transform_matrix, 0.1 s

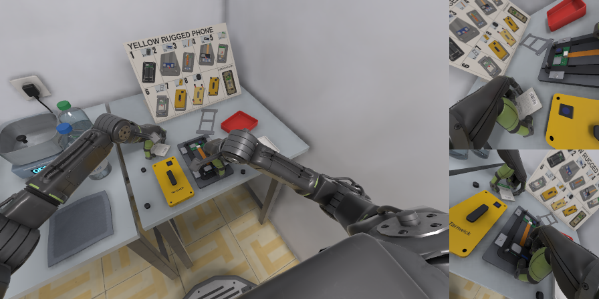R 454 -149 16, 1 1 -100, 99 10 2, 18, tips 17 24 106, 17 71 107, 6 43 74, -10 40 66, -21 39 60. L 612 6 3, 0 0 -100, -78 63 0, 34, tips 15 -14 113, 15 -80 114, 7 -45 63, -10 -43 56, -22 -42 51. Base. Head -23 49. Camera 94 -31 537, 60 -26 -76, -39 -92 0
right matrix: -0.099 0.995 0.014 0.454 0.995 0.099 0.009 -0.149 0.007 0.015 -1.000 0.016; gripper: 0.018; thumb: 0.017 0.024 0.106; index: 0.017 0.071 0.107; middle: 0.006 0.043 0.074; ring: -0.010 0.040 0.066; little: -0.021 0.039 0.060
left matrix: -0.630 -0.777 0.002 0.612 -0.777 0.630 -0.004 0.006 0.002 -0.004 -1.000 0.003; gripper: 0.034; thumb: 0.015 -0.014 0.113; index: 0.015 -0.080 0.114; middle: 0.007 -0.045 0.063; ring: -0.010 -0.043 0.056; little: -0.022 -0.042 0.051
base: 0.000 0.000 0.000
head: -0.403 0.854

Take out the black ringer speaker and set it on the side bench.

right matrix: -0.098 0.995 0.015 0.454 0.995 0.098 0.009 -0.149 0.007 0.016 -1.000 0.012; little: -0.021 0.039 0.059
left matrix: -0.630 -0.777 -0.001 0.612 -0.777 0.630 -0.002 0.006 0.002 -0.001 -1.000 0.002; thumb: 0.015 -0.014 0.114; index: 0.016 -0.081 0.116
